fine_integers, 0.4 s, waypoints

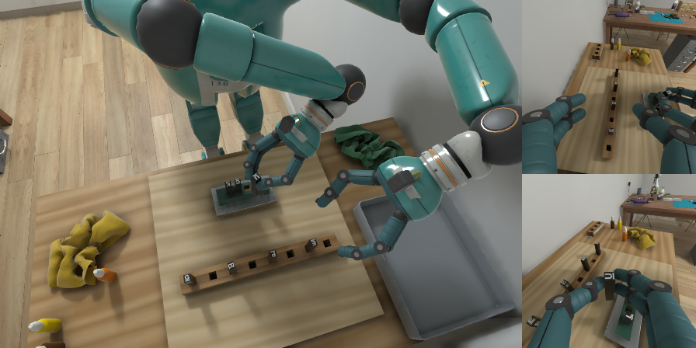R 491 -64 1039, 28 -80 -53, -94 -33 1, 9, tips 0 -13 145, 12 14 146, -12 13 147. L 642 8 1120, 0 -76 -65, -100 0 0, 65, tips 0 42 145, 12 -40 147, -12 -41 146. Base. Camera 722 -161 1551, -42 18 -89, 36 93 3
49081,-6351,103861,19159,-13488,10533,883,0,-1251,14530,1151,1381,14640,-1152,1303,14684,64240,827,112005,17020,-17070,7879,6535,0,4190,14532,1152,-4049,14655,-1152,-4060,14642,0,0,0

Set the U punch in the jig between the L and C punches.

45165,-6919,103959,15117,-16717,8277,0,0,-51,14031,1151,427,14279,-1151,120,14211,64224,828,112068,17020,-17073,7892,6544,0,4170,14532,1152,-4084,14658,-1151,-4095,14645,-2,0,0
